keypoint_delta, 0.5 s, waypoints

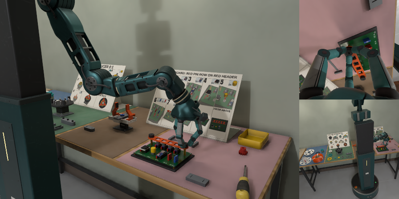R 119 351 781, 0 100 1, -100 0 2, 16, tips 0 -17 152, 14 8 152, -14 8 151. Base. Camera 414, 0 24 97, 100 2 0

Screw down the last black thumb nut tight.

R501496501503501502494501494t500497500i501501500m498502500 B500500500
